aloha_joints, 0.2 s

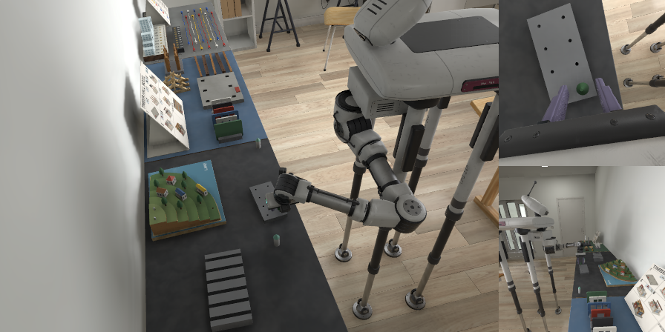R joints -107 76 88 132 -103 -87 56, 521 132 50, 5 -44 -90, -99 -13 1, 46. Torso joints 593. Base. Camera 637 1021 1084, -2 -74 -68, -99 10 -8
[-1.861, 1.327, 1.534, 2.312, -1.798, -1.518, 0.986, 0.42, 0.593, 0.000, 0.000, 0.000]

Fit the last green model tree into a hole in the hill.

[-1.863, 1.329, 1.550, 2.312, -1.786, -1.507, 0.991, 0.42, 0.593, 0.000, 0.000, 0.000]
